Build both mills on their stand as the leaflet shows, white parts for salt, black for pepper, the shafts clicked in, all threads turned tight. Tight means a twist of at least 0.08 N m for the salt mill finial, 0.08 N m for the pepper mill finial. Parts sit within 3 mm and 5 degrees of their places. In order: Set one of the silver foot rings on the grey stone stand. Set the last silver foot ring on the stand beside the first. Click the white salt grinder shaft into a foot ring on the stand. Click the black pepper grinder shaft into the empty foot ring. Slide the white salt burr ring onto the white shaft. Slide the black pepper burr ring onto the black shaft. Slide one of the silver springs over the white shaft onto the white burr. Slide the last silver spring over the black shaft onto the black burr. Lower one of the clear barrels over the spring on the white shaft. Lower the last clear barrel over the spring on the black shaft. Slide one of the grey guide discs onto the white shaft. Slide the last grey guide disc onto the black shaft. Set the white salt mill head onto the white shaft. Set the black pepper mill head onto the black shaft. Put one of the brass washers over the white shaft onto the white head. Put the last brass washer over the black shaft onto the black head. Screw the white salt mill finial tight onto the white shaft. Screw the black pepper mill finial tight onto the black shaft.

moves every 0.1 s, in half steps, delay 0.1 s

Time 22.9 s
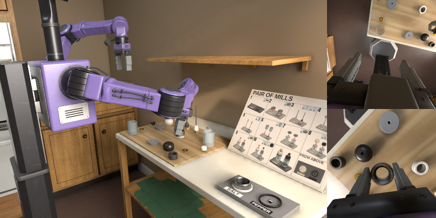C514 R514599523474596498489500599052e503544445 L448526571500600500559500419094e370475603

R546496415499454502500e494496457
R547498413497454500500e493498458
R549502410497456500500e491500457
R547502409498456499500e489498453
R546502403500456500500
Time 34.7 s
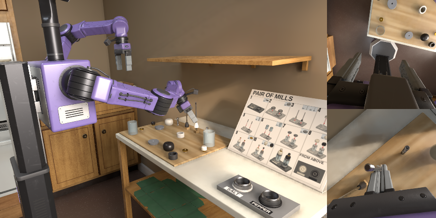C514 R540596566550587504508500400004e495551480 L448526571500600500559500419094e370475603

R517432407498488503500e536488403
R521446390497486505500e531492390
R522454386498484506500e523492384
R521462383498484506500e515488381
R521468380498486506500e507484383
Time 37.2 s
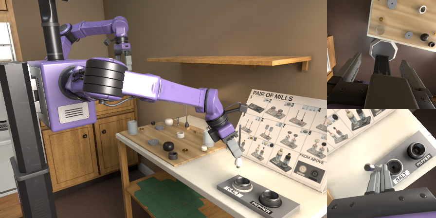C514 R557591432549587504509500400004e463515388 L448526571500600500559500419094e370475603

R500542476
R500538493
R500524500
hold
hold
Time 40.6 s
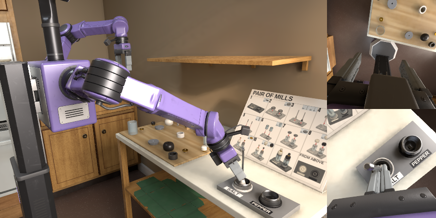C514 R557605427550586503507500400004e466517389 L448526571500600500559500419094e370476602

hold
hold
hold
R501496498500502500520
R501498498
hold
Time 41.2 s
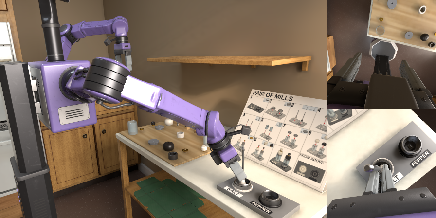C514 R558604427551586503506500400024e466516389 L448526571500600500559500419094e370476602

hold
R499502502
R499502502
hold
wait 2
R500480500
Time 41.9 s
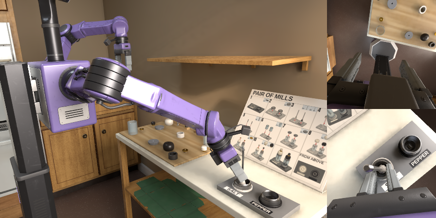C514 R557605427550586503506500400024e466517389 L448526571500600500559500419094e370476602

R494464505
R470466528500496500500
R441484556500494500500
R424498581501492498500
R419504594500488497500
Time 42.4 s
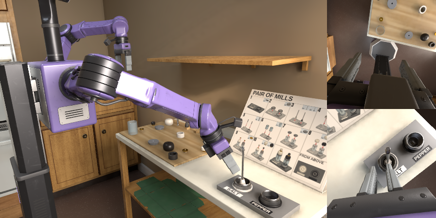C514 R549600435551586505509500400024e462514387 L448526571500600500559500419094e370476602

R421506601501484496500
R427506607501482496500e513508502
R434506610501478496500e527514510
R443504616502476494500
R454504621502470494500
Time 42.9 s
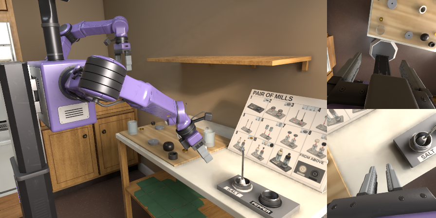C514 R533601460553584513524500403024e466516389 L448526571500600500559500419094e370475603

R464500627503468492500
R475500629505464493500
R485498632505462493500
R494496633503460495500
R503494632503458495500
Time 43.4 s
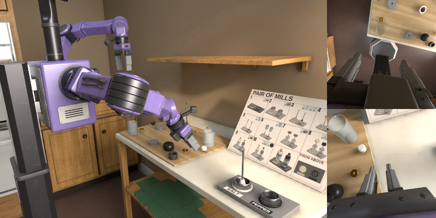C514 R527601490551581530550500414024e479528397 L448526571500600500559500419094e370475603

R510492632503458495500
R515490631502458497500
R517488632504458498500e552550576
R518488630503460500500
R518488628502460501500
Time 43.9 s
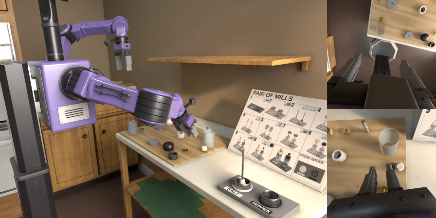C514 R530599520540579546576500435024e492540414 L448526571500600500559500419094e370475603

R516486626499462502500
R513486627499464502500e538524605
R511486627496466502500e531524612
R506486627496468502500e525518618
R502486626493470503500e517510625
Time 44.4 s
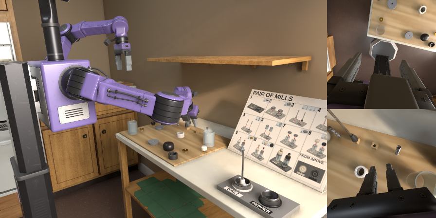C514 R533596550524581553591500459024e501546439 L448526571500600500559500419094e370475603

R496488624493472503500e509504629
R491488624492476501500e499500634
R487490616492480501500e489494627
R485490602492482501500e482492619
R485494577493488503500
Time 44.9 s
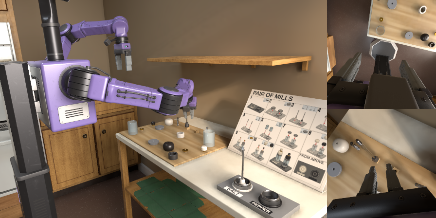C514 R531594577512585551597500478024e500546469 L448526571500600500559500419094e370475603

R488496552496492502500
R494498525
hold
hold
hold
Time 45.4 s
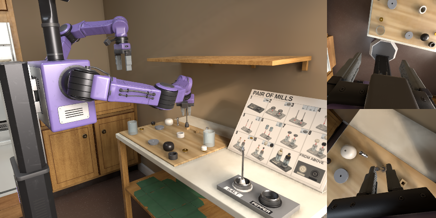C514 R529593584509586549598501481024e498545477 L448526571500600500559500419094e370475603

hold
R500514500
R500528500
R500542500
R500546500
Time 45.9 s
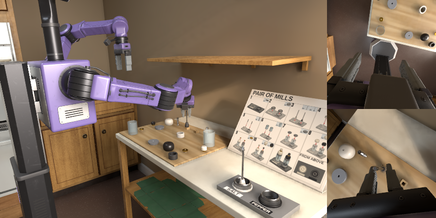C514 R529597584509586549598501481024e498546478 L448526571500600500559500419094e370475603

R500544500
R500532500
R500516500
hold
hold
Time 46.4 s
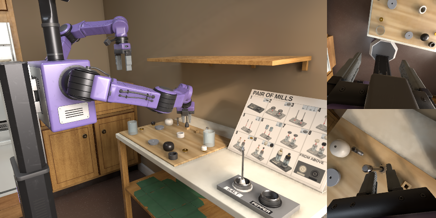C514 R529604584509586549598500481024e497548478 L448526571500600500559500419094e370475603

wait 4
R497500500
hold
hold
hold
R500500500498500499475
hold
hold
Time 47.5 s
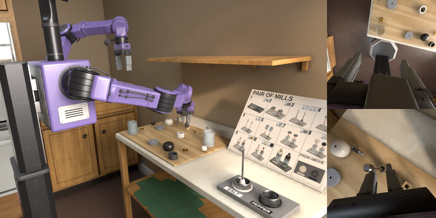C514 R529604584509587549598500481007e497548478 L448526571500600500559500419094e370475603

hold
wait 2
R500478500e501498496
R501456496e505492489
R497432476503502500500
R494424449506504499500
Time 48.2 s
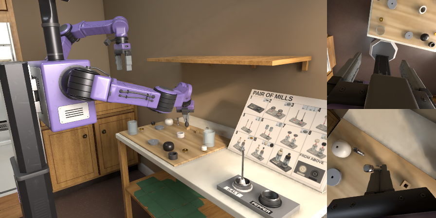C514 R529599584510587549598500481005e498547476 L448526571500600500559500419094e370475603

R494426418508508499500
R496438394508510499500e526482376
R501450381507512500500e515488368
R504460376507514500500e503486367
R513468374506518499500e492484369
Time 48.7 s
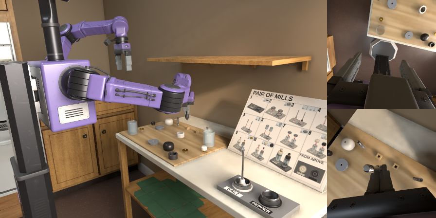C514 R528584563515583554596500473005e503542448 L448526571500600500559500419094e370475603

R518476373506522499500e483480375
R527480372503526500500e476474385
R535484371502528501500e468472392
R544488372499530502500e463472400
R550494374499534502500e461474414
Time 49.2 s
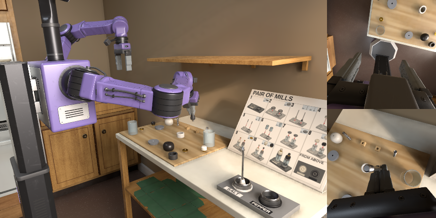C514 R534579534526581553590500456005e497537422 L448526571500600500559500419094e370475603

R556496376497536500500
R560498376496540502500
R564498378495542504500
R567500381494544505500
R567502381494544505500
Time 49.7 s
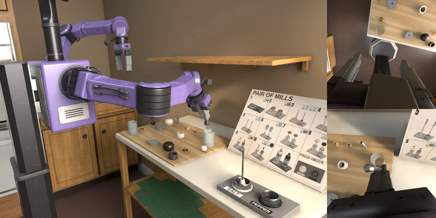C514 R549578503540583539570500428005e489531407 L448526571500600500559500419094e370475603

R566502382494544505500
R563500383495544507500
R560500381497544505500
R554500379497544505500
R549500375497544505500
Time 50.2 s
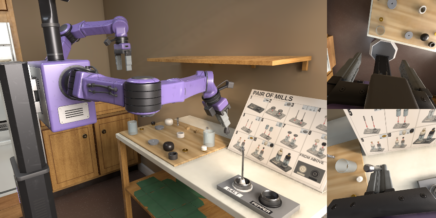C514 R563579475547586521541500409005e483528400 L448526571500600500559500419094e370475603

R544500372498544506500
R538500370499542504500
R531500370498540503500
R525500368499538502500e471486479
R516504367499534502500e466482476
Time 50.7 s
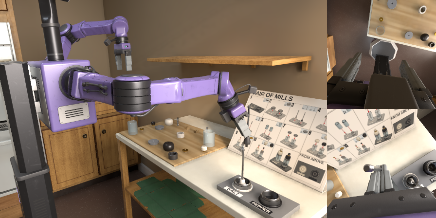C514 R571579448548588506511501401005e477525395 L448526571500600500559500419094e370475603

R509510366498532499500e465480477
R502518369500530497500e463480476
R499526372500526497500
R494542383500522497500
R492558401498518496500
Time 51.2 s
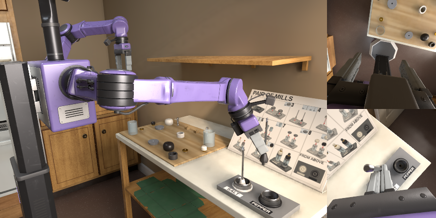C514 R573583418548587494487501401005e469521390 L448526571500600500559500419094e370475603

R491566433
R495564465500506497500
R498554489
R498544499
R498526499
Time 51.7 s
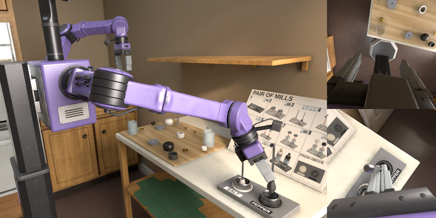C514 R572597406549587491481500402005e469522390 L448526571500600500559500419094e370475603

R497512500
hold
hold
hold
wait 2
R499504502
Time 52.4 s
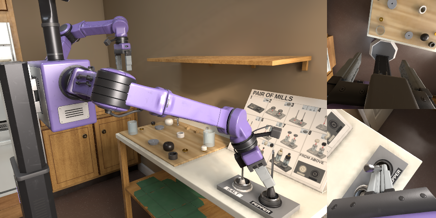C514 R571600406549586491481500402005e469522390 L448526571500600500559500419094e370475603

R499512502
R499520502
R498522499
R498514499
hold
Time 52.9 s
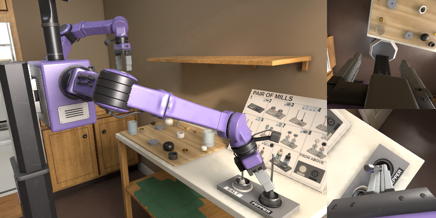C514 R571603406549586491481500402005e470523390 L448526571500600500559500419094e370475603

R500500500
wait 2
R500504500
R500510500
R500516500
R500516500
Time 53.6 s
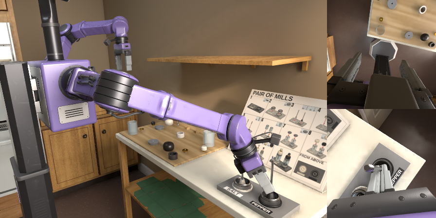C514 R571605406549586491481500402005e470523391 L448526571500600500559500419094e370475603

R499518502
R500524500
R500524500
R500524500
hold
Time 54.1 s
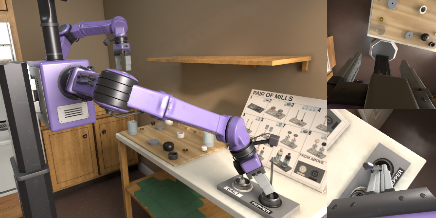C514 R571605406551586490480500402005e471523391 L447526571500600500559499419094e370475603

hold
R500514500
R500504500
R500498500
R500494500
R500492500
hold
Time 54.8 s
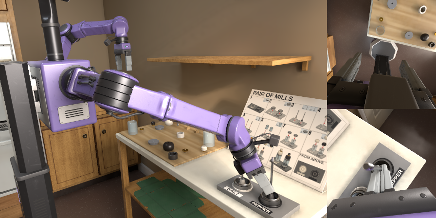C514 R571605406550586490481500402005e470523391 L448526571500600500559500419094e370475603

hold
R500496500502500501520
hold
R500498500
hold
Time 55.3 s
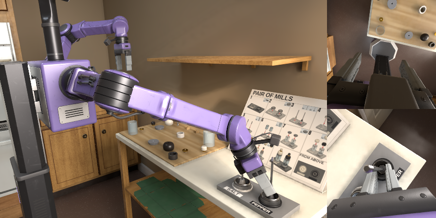C514 R571605406549586491481500402025e470523391 L448526571500600500559500419094e370475603

hold
hold
hold
hold
hold
R500478500500502500536
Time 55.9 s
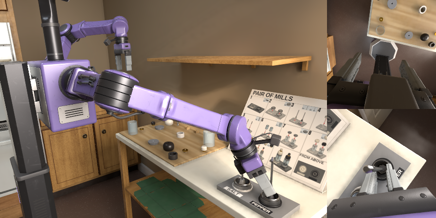C514 R571605406549587491481501402025e470523391 L448526571500600500559500419094e370475603

R499458502499504502500
R493440507501514508500
R486438517504524515500
R481444523506534519500
R481448531507538522500
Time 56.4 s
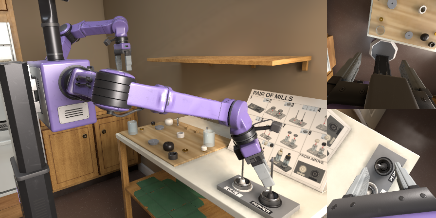C514 R569593409541590487468501405061e470522390 L448526571500600500559500419094e370475603

R480452532508540523500
R480454535511540522500
R479456537512540521500
R477456543512540521500
R477456547513540519500
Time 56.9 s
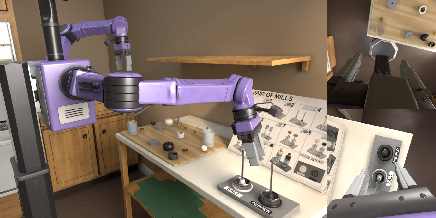C514 R565583417521597485440501420061e475524394 L448526571500600500559500419094e370475603

R478458553515540518500
R476460559516540516500
R474462565516540516500
R473462576517540514500
R470464591518540513500
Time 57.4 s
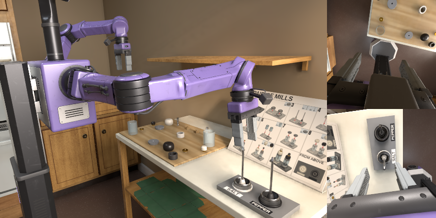C514 R559573431506600493418501443061e481526398 L448526571500600500559500419094e370475603

R466470608515536510500
R464480621511530508500
R464494627505518503500e531512536
R464506627497506500500e534518541
R466518625492492497500e539522549
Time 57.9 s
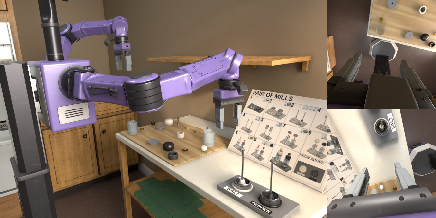C514 R551570457501600499408500461061e487528405 L448526571500600500559500419094e370476603

R465526622489482495500e543522557
R467534619486474492500e543526564
R469538617483470490500
R469540613482464487500
R470540609482462485500
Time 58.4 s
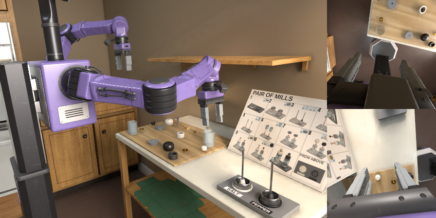C514 R543578488510599487420500440061e497533420 L448526571500600500559500419094e370475603

R471540604483460486500
R470540601484460484500e523530578
R471538600487460484500e518534579
R472536598487460484500e512536577
R471534600490458483500e507534576
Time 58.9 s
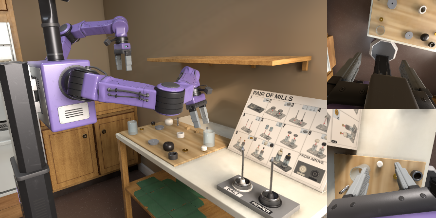C514 R537587511527594480443500418061e502540438 L448526571500600500559500419094e370475603

R469536600490458483500e503532578
R466534603493458483500e499532578
R466532608494458484500e494532581
R459532613496458485500e488532582
R457530617498458486500e484528584
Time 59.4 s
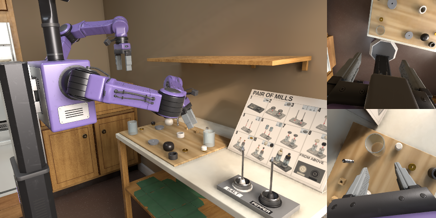C514 R530594533543589486470500405061e502547457 L448526571500600500559500419094e370475603

R455528613498462489500e481522582
R457524602500468493500e480518574
R466520579501478496500e481514555
R476518552501486498500
R487512525
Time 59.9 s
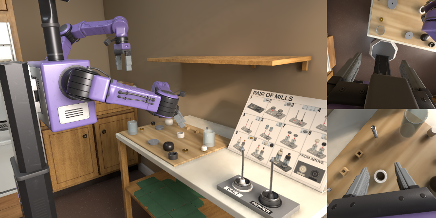C514 R520600555550586495492499400061e497551473 L448526571500600500559500419094e370475603

hold
hold
hold
hold
hold
R501512498
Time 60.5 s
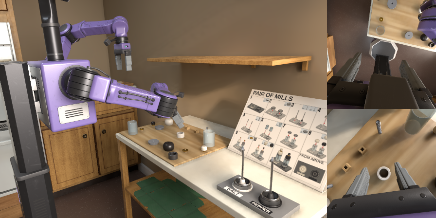C514 R520600556550586496493500400061e497551474 L448526571500600500559500419094e370475603

R501526498
R501542498
R501546498e492520497
R501542498e492520497
R500532500e493516500
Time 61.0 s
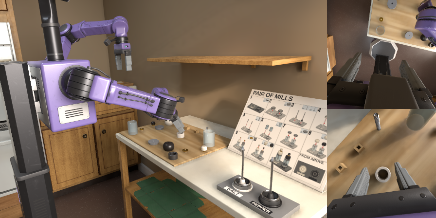C514 R520608555550586496493500400061e496554474 L448526571500600500559500419094e370475603

R500516500
hold
hold
hold
R500500500500500500466
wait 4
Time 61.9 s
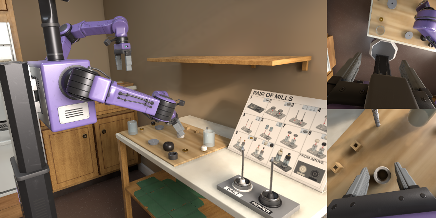C514 R520611555550586496493500400061e495555474 L448526571500600500559500419094e370475603

hold
hold
hold
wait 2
R500478497
R501458491
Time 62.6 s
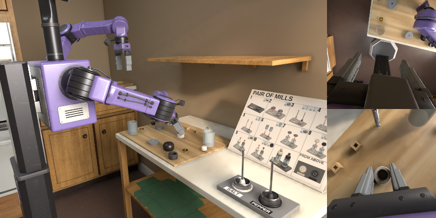C514 R520610555550586496493500400039e496555474 L448526571500600500559500419094e370475603

R509438467e520478465
R518432437e525478437
R529436408500502503500e527476409
R534446389e523472394
R537456382499504502500e515474388
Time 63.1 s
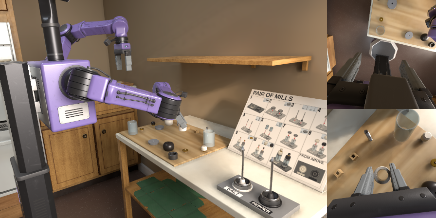C514 R525596540550587497492501400039e501549458 L448526571500600500559500419094e370475603

R538460380498504499500e506472387
R539464378498506499500e496474387
R540464377497508498500e490468390
R540464377497508498500e481466391
R542462378498508496500e474462394
